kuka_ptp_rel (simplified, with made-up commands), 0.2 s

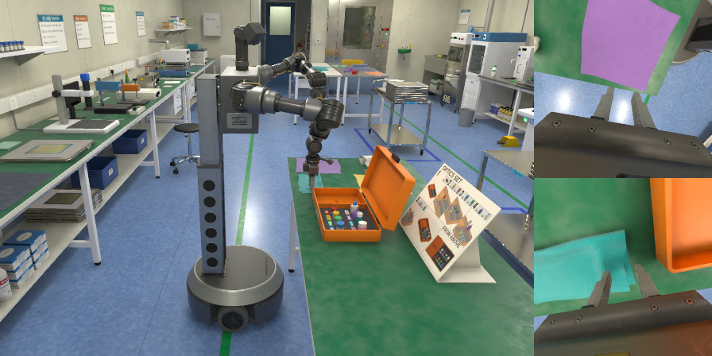R joints 87 24 -123 119 -60 -18 1, 392 -183 34, 0 1 -100, -1 -100 -1, 42. L joints 108 40 -117 119 -70 5 -103, 459 279 192, 0 0 -100, -100 1 0, 32. Torso joints 785. Base. Camera 158 -2020 784, 1 93 -36, 100 0 1

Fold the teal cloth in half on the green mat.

R: PTP_REL {A1 -0.31, A2 1.70, A3 -1.00, A4 1.75, A5 2.42, A6 -1.68, A7 -1.10}
L: PTP_REL {A1 -0.10, A2 0.03, A3 -0.04, A4 -0.11, A5 0.06, A6 -0.06, A7 -0.13}
